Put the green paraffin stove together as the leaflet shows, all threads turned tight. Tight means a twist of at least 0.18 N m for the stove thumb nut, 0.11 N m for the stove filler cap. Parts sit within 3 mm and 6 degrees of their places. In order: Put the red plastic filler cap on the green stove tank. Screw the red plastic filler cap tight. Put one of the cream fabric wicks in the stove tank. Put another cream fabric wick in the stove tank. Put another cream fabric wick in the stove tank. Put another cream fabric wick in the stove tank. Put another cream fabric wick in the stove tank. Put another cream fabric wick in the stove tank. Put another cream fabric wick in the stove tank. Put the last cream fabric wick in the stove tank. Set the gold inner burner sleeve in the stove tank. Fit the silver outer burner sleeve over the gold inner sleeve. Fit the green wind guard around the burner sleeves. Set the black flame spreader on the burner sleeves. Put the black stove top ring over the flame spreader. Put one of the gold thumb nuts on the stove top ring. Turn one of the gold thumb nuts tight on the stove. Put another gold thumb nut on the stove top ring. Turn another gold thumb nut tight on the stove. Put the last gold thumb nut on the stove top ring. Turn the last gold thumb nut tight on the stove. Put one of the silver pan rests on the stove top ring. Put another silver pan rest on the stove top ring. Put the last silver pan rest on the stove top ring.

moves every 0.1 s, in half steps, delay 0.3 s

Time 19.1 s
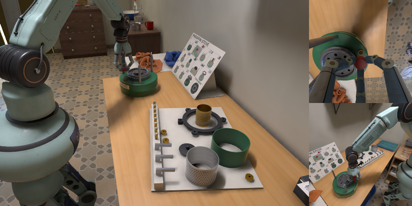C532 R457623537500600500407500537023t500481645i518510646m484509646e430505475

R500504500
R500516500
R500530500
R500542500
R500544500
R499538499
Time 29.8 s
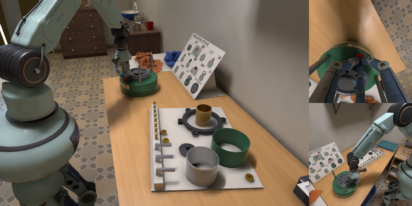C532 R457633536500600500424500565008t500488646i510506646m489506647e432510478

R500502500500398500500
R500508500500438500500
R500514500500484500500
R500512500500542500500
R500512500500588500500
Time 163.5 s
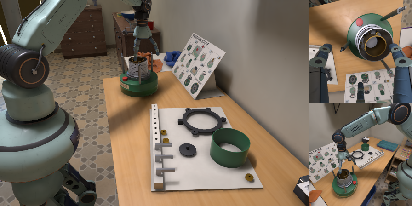C532 R486603538498600500545501589142t500418647i571541647m430541647e440510472

R562520412500518500500
R562518412499518499500
R560518413499518499500
R560518413500518500500
R562518409500518500500
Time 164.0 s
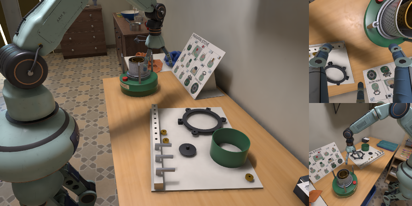C532 R503609511499600500562500579142t500418647i571541647m430541647e449504458

R560518410499518499500
R560518413497520500500
R560518413497520500500
R562518412499518499500
R560518413500518497500
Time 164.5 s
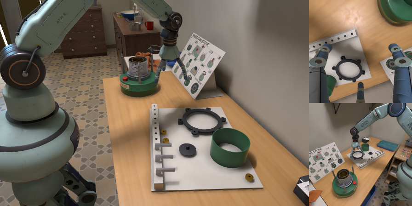C532 R520614486499600500575501566142t500418647i571541647m430541647e457505447

R562518409499518499500
R560518410500518500500
R562518412500520500500
R562520412499520499500
R560518410499518499500
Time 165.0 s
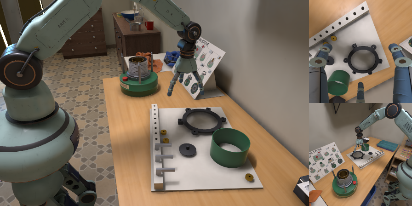C532 R534618464499600500584501554142t500418647i571541647m430541647e465509439

R559518412499518499500
R562518412499518499500
R560518410499518499500
R560518410500518497500
R560520410501520499500
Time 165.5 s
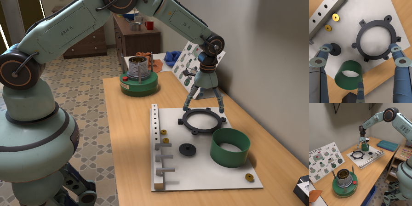C532 R552624437499600500593501536142t500418647i571541647m430541647e476520425

R556518418500518500500
R552516425499516499500
R541512442499512499500
R528508460499508499500
R514504480
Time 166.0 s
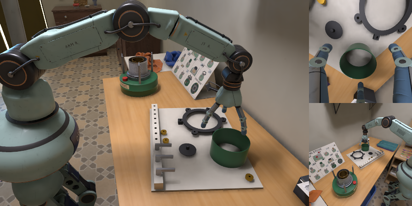C532 R567628413499600501598501520142t500418647i571541647m430541647e485538414

hold
hold
R501500501
hold
hold
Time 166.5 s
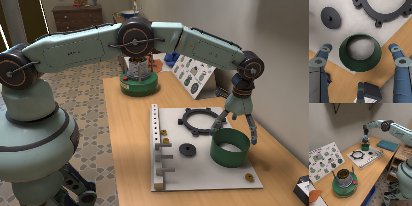C532 R571630408500600500599500516142t500418647i571541647m430541647e487544411

R499514499
R497530497
R499544499500502500500
R500548500
R500544500
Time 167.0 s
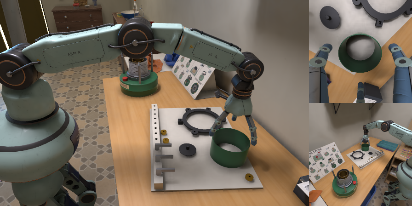C532 R571633407500600500599500516142t500418647i571541647m430541647e487546411

R500530500
R500516500
hold
R500500500
hold
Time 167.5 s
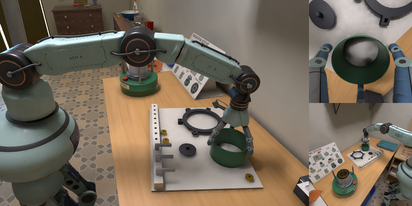C532 R571642407500600500599500516142t500418647i571541647m430541647e489551410

Rt500505500i496498500m504497500
hold
R500498500t500504500i496498500
Rt500503500i497498500m503498500
Rt500503500i497498500m504498500
Rt500503500i497498500m499500500
Rt500504501i493497502m507496502
Rt500518504i474486504m526485504
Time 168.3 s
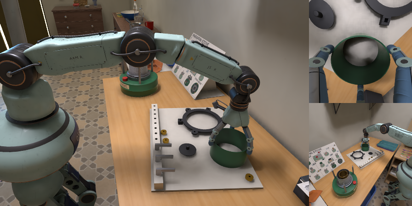C532 R571642407500600500599500516135t500425647i565537647m434538646e488551410

Rt500533503i457475500m545474500
Rt500537501i452472497m550472497
Rt500536501i453473497m548473497
Rt500534502i454474498m547473498
Rt500532502i456474499m544474499
Rt500530502i459476500m541475500
Rt500528502i462478500m539477500
Rt500526502i464479501m537478501
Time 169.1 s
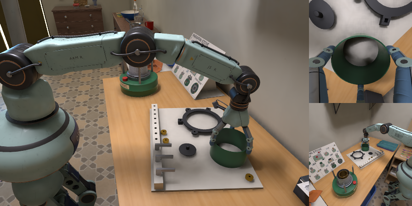C532 R571642407500600500599500516130t500427648i563537647m436537647e489551410

R500498500t500525502i465479501m535479501
R500478500t500524503i466480502m534480502
R497452506500498500500i467481502
R485432521500494500500t500523503i468481502m533481502
R471424541500492500500
R457434564500488500500
R447452580500484500500
R440460587500482500500
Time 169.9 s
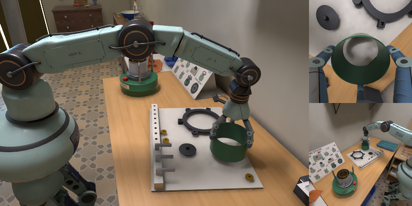C532 R569631410500600500598500518131t500427648i563536647m436537647e485538413

R440462587501480501500
R440464587501480501500
R440464587501482501500
R441464585499482501500
R440462587499482501500
